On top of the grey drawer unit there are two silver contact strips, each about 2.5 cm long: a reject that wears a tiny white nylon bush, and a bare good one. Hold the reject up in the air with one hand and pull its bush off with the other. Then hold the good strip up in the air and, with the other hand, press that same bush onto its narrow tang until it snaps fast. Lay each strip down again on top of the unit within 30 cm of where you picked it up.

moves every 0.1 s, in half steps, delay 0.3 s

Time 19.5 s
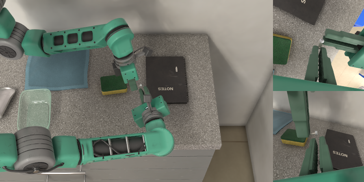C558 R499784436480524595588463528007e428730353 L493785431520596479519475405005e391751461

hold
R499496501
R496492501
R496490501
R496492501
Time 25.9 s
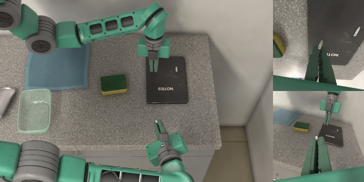C558 R510772398480524595588463528004e434725341 L511802461502597477599495488005e417748464

L501526501
L500516500
hold
L499504499500500500510
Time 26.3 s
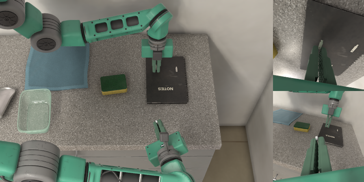C558 R510772398480524595588463528004e434725341 L513807464500597476600500500005e420747465

L500502500500500500505
hold
hold
hold
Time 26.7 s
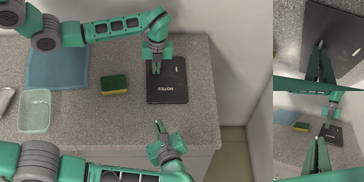C558 R510772398480524595588463528004e434725341 L513810464500597476600500500005e420748465

hold
hold
hold
hold
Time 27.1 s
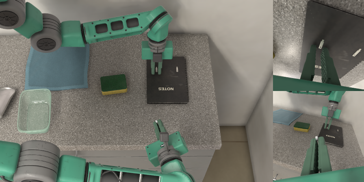C558 R510772398480524595588463528004e434725341 L513810464500597476600500500013e420747465

L501484499
L506468500501500499489
L527468501507500499500
L550484504513500501500
L574498502518500501500
L583504504520500500500
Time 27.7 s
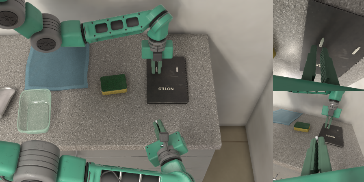C558 R510772398480524595588463528004e434725341 L513808464500597476600500500011e420747465

L575506504518500498500
L558506504516500498500
L534502503
hold
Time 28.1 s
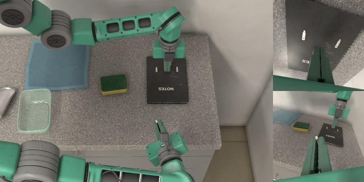C558 R510772398480524595588463528004e434725341 L523806465500599484600500500000e431742465

hold
L499502501
hold
L501504510501502501500
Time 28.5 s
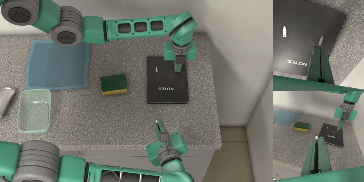C558 R510772398480524595588463528004e434725341 L533807465500600493600500500000e439738464

L503510525506502503500
L503518531506502503500
L503520523
L497522511501500501500
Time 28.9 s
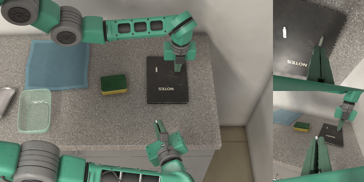C558 R510772398480524595588463528004e434725341 L533807466500600493600500500000e439738464

L494520503501500501500
L494516500
L490518499
L489520494
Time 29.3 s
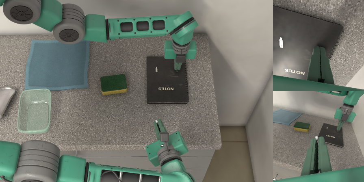C558 R510772398480524595588463528004e434725341 L533810470499600495600501499000e441736465

L487520485
L487520476
L486520469
L486522472
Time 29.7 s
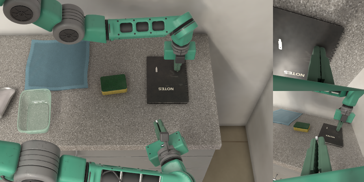C558 R510772398480524595588463528004e434724341 L533812470499600496600501499000e440737465

hold
hold
L487520490
hold
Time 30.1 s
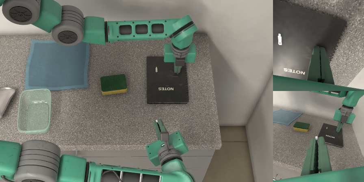C558 R510772398480524595588463528004e434725341 L533812467499600497600500499000e439737463

L486520489
L487520482
L486520472
L487520456
L485522444
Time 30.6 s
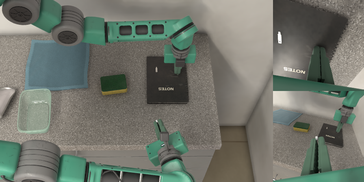C558 R510772398480524595588463528004e434725341 L533812467499600497600501499000e440737463

L487522428
L485522418
L484522411
L484522411
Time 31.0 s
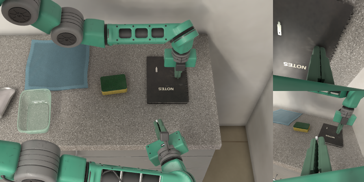C558 R510772398480524595588463528004e434725341 L533812462499600497600501499000e439737461

L484522420
L484522431
L485522446
L484522459
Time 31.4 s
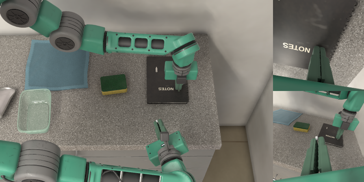C558 R510772398480524595588463528004e434725341 L533812447500600497600500499000e440737456

hold
L484522485
hold
hold
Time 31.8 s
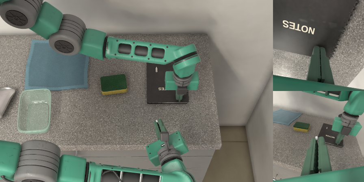C558 R510772398480524595588463528004e434725341 L533812437499600497600501499000e440736453

L486520489
L486520486
L486522486
L487522487
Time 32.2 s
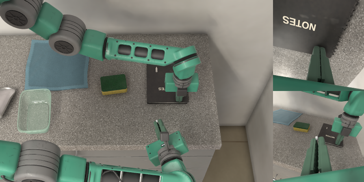C558 R510772398480524595588463528004e434725341 L533812436499600497600500499000e440736453

hold
L489518492
L494506497
L503494500499500501510
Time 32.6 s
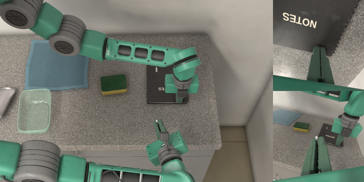C558 R510772398480524595588463528004e434725341 L533812435499600496600501499000e441736452

L504486496501500501505
L504480487503500500500
L500484475506500497500
L497494472507500496500
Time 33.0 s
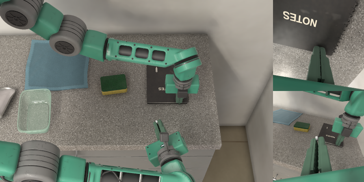C558 R510772398480524595588463528004e434725341 L533812434498600496600502499000e441736452

L496500479
R500502500
L501500499
hold
